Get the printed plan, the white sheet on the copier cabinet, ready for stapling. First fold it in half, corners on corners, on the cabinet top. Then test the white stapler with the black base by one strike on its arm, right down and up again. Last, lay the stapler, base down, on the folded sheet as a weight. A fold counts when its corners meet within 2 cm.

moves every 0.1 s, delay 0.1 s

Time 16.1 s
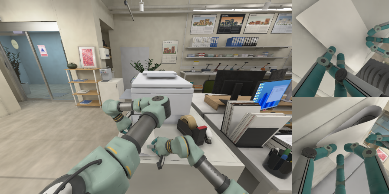C522 R510627359448564557456423547019t500482646i515509647m485509647e576604266 L482620370550586501586450487026t500466630i513487656m490495654e516555346

Rt500495502 L499512479
L497516490
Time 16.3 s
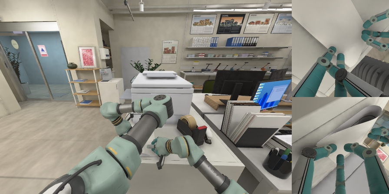C522 R510627359448564557456423547019t500482646i515509647m485509647e576604266 L482621364550586501586450487026t500466630i513488656m490495654e518554344

L497516496
L498513498
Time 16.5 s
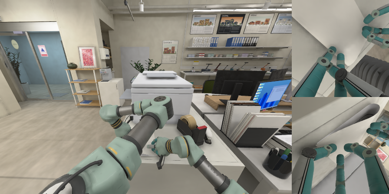C522 R510627359448564557456423547019t500482646i515509647m485509647e576604266 L482624362550586501586450487026t500466630i512488656m490495654e518556345

L499510499
hold
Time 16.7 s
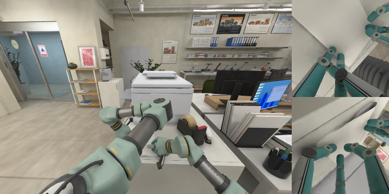C522 R510627359448564557456423547019t500482646i515509647m485509647e576604266 L481626361550586501586450487025t500466630i512488656m490495654e517558345

hold
hold
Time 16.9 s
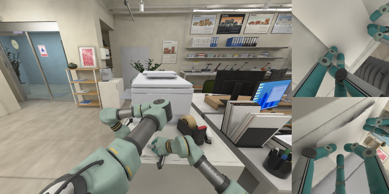C522 R510627359448564557456423547019t500482647i515509647m485509647e576604267 L481627362550586501586450487024t500466630i512491655m490495654e517559346

R501486498 L501491498i503494501
R504472496t500491502i504502500m496502500 L500480498i503493501
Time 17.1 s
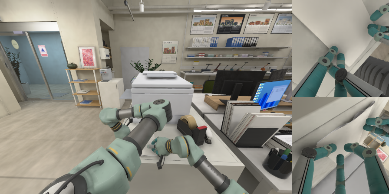C522 R510627359448564557456423547019t500482647i515509647m485509647e576604267 L481627362550586501586450486023t500466630i512491655m490495654e517560346

R516460493501501497500t500482501i511506500m489506500 L491472500499500499500i501495500e490471502
R530460488501501495500t500482499i518510500m482510500 L479470502500500498500i500500499
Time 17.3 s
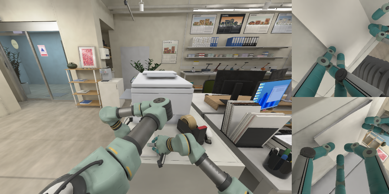C522 R510622358448564556456423547026t500476648i517509647m483510647e577602266 L481624361550586501586450487027t500466630i514486656m490495654e517557345

R546470485501502492500i516510500m484510500 L463477504500500496500
R555481484501502490500 L451484506500500495500
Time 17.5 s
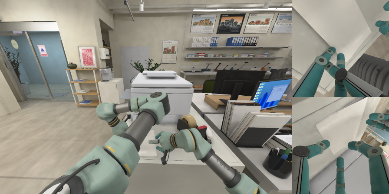C522 R516615356451565558454424547049t500463648i527515647m473515647e581598267 L477619362551586501585449487026t500466630i512487655m490495654e514551346

R560490484502503489500m495503500 L444490507500500495500
R562492485502503488500i502501500 L442491507500500495500
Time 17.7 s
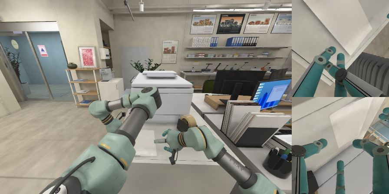C522 R526613354456568559450427547062t500460647i533520647m467520647e588594264 L468616364554584500583446487026t500466630i513487655m490495654e505547350

R562493484502503489500 L443491507500500495500
R563492484502502489500e535481476 L445491506500500495500
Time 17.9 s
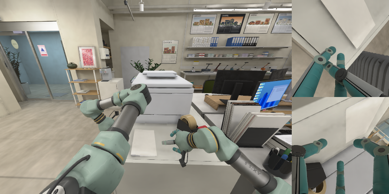C522 R537612352462570560446430547063t500460647i534520647m466520647e595591260 L459615365557582500582444487026t500466630i513487655m490495654e493544354

R562493483501502489500 L451492505501500495500
R562492484502502488500 L459493504501500496500
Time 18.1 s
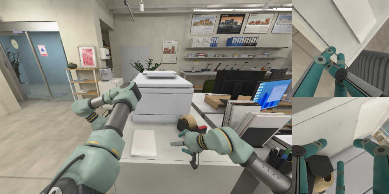C522 R548611349467572562442433547063t500460647i534520647m466520647e601589256 L449614366559581500580441487026t500466630i513487655m490495654e482542356

R562493484501503488500 L474495503
R563493485502503489500 L488497501
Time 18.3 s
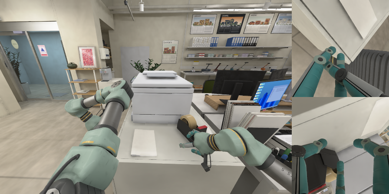C522 R559610347473573563438437547063t500460647i534520647m466520647e607585251 L442613367561579501578439487026t500466630i513487655m490495654e472541357

R564493488502503489500
R564493493502503489500
